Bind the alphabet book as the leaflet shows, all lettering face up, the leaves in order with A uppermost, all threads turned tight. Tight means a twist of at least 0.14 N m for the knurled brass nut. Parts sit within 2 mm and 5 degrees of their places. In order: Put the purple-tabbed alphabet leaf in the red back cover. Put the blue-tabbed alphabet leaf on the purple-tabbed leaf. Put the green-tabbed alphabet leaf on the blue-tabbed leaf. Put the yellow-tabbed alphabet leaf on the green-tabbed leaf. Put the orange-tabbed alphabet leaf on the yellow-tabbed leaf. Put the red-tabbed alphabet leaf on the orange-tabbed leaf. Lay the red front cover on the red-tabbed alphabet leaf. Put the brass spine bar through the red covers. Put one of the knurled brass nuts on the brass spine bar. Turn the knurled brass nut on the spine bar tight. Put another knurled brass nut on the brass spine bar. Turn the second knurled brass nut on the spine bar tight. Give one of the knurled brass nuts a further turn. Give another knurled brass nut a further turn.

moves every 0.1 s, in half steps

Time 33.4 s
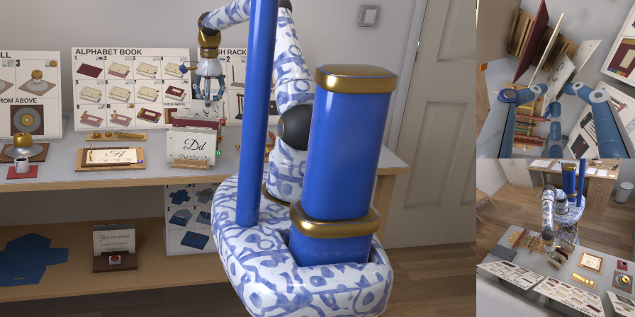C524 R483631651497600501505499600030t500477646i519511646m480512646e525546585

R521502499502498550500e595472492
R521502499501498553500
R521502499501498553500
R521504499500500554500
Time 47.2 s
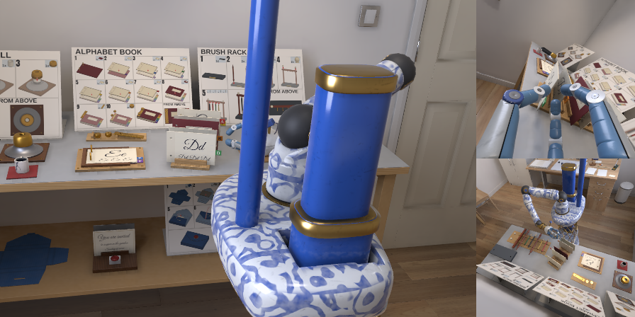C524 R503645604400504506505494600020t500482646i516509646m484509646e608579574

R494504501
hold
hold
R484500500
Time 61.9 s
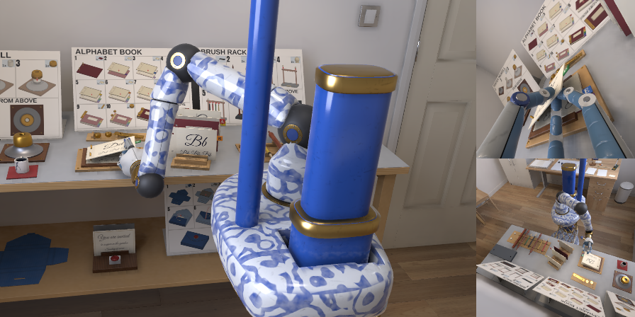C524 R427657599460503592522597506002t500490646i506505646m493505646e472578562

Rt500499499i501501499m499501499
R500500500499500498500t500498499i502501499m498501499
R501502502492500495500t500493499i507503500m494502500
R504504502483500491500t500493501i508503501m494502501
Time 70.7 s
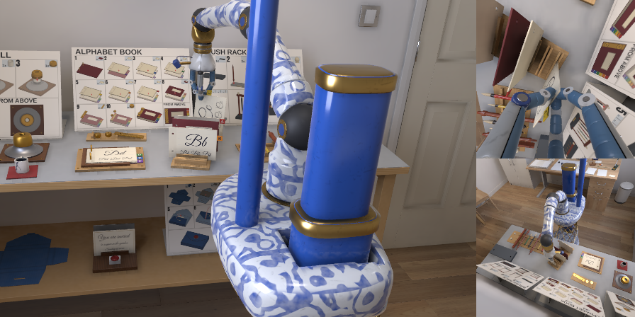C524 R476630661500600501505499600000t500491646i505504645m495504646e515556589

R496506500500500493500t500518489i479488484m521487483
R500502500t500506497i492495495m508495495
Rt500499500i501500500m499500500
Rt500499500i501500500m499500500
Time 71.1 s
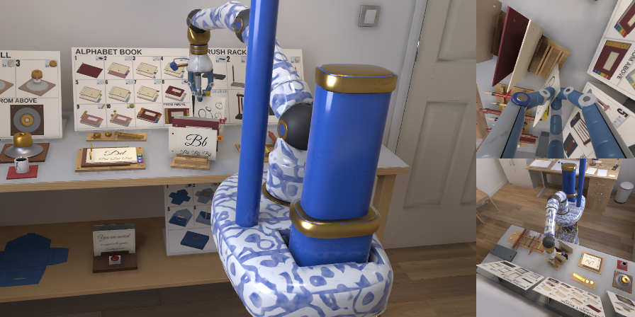C524 R476631661505600501505499600001t500490647i506504646m494505646e513558590

Rt500499500i501501500m499501500
Rt500499499i502501499m499501499
Rt500495499i505503499m494503499
Rt500488499i510505500m489505500
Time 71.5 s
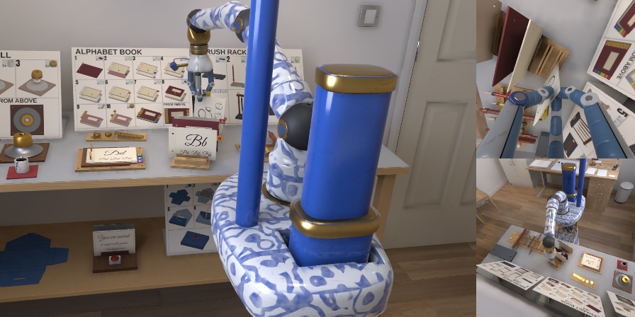C524 R476631661505600501505499600006t500487646i509506645m492506646e513558590

R502500499499500503500t500488500i511505501m488505501
R504500500501500509500t500493500m491504501
R512500500500500516500t500498501i505502501
R518500499500500528500
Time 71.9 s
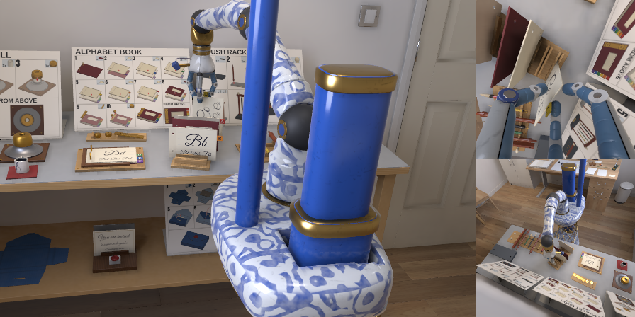C524 R476631661499600501506499600029t500477646i519511646m481511647e516555589

R522500498502498538500i501501500
R527500498503498547500
R529502499500498551500
R529504499500498554500
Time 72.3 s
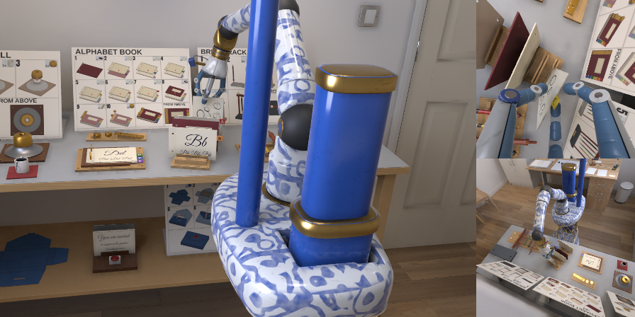C524 R481631660468595503505499600030t500477647i520512646m480511647e533547588

R528506500501500556500
R529508499502500555500
R529508499502498555500
R528510500501498556500e616550519
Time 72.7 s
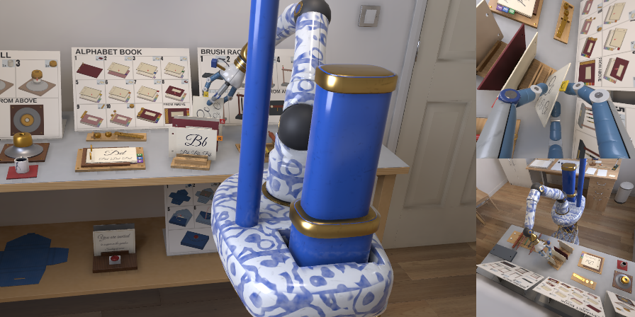C524 R486632660435576504505498600030t500477647i520512646m480511647e554549589

R527512498501498556500t500503500i498499500m502499500e617568521
R527514498501498556500t500506500i496498500m504498500e611584517
R527514498502498555500
R525512499502500550500t500506500i496497500m504497500
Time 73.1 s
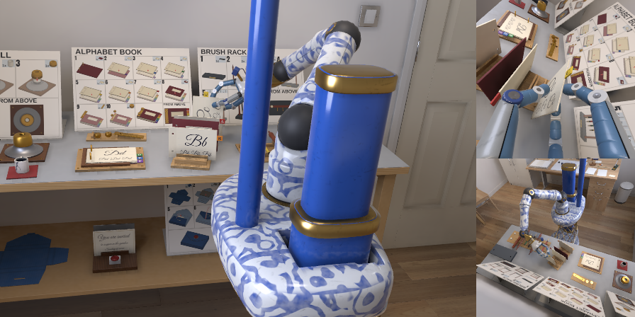C524 R491634660411545505505499600023t500482647i517510647m483510647e577565593

R521510499502500546500t500506500i496497500m504497500
R515508498500500535500t500506500i496497500m504497500
R512508500500500523500t500506500i496498500m505498500
R504504500500500512500t500506500i496498500m505498500
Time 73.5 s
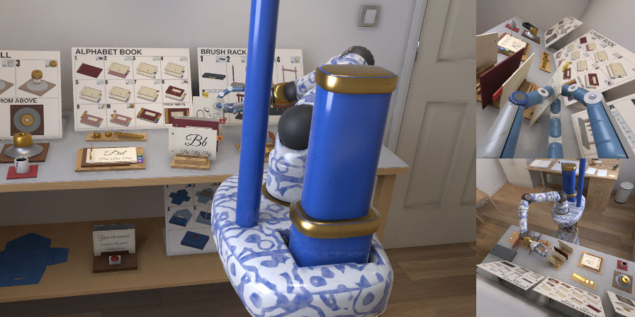C524 R494635660403522506506499600012t500488647i513507647m487507647e587580594

Rt500506500i496498500m505498500
Rt500501500i495497500m505497500
Rt500500499m500499499
Ri494496499
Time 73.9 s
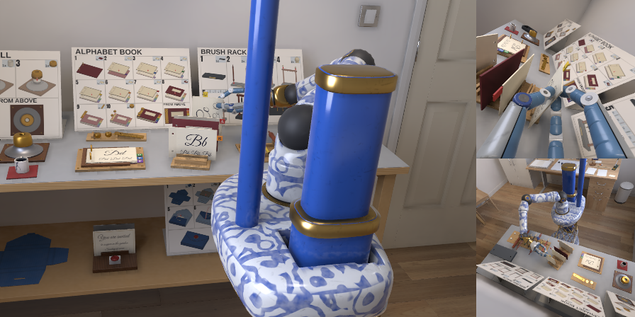C524 R494635660402520506505499600006t500490648i509506648m491506648e587581594

Ri494496499
Rt500511494i489493493m512492493
Rt500521488i480487484m523486485
Rt500527483i474483476m530483477
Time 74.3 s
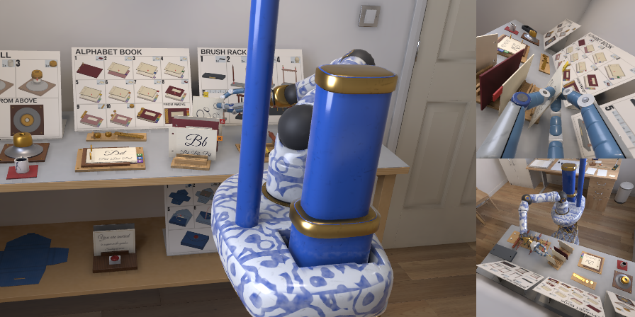C524 R494635660402520506505499600000t500491646i505504646m493504645e587581594

Ri475483477
hold
hold
R500482500t500524485i474483476
R500462500
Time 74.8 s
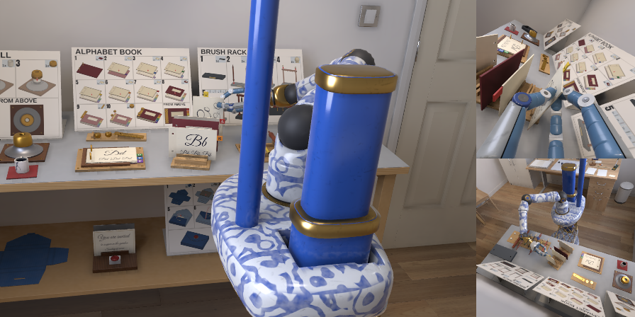C524 R494634660402520505505499600000t500492646i505505646m495505645e587580594

R500436500
R500418500
R500400500
R496394500499502498500
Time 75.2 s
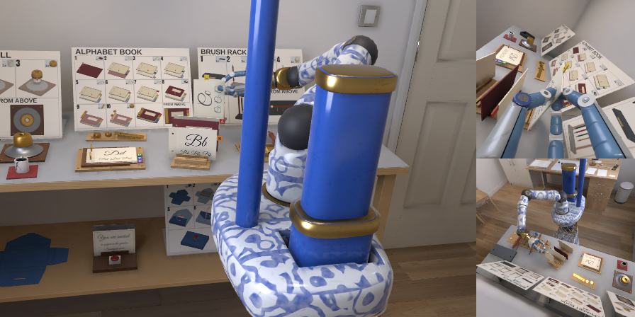C524 R494620660402520506506499600000t500492646i505505646m495505645e586569590

R472414503493510488500
R442440504487520475500
R423464504480530467500
R421478501479538466500
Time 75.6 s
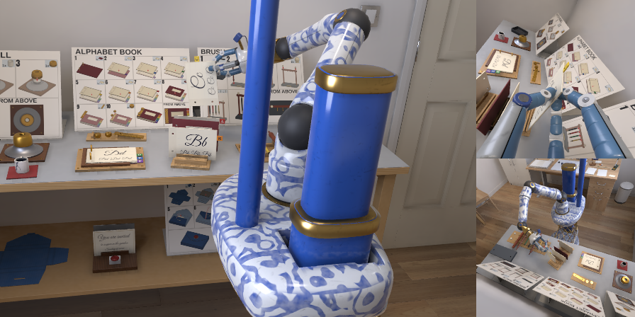C524 R484604661408536515519507598000t500492646i505505646m495505645e575551584

R424482497481546472500
R425482491480552479500
R431482483480554486500t500524484
R437486477480556493500
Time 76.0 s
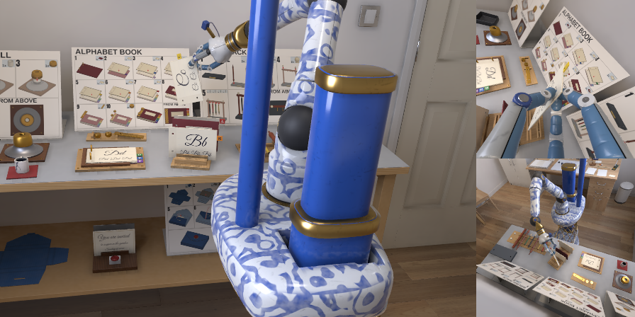C524 R470601660422553534548515586000t500492646i505505646m495505645e555535573

R442494469481558500500
R447504462481556504500
R455512460484550508500
R462518460486546511500m526483478
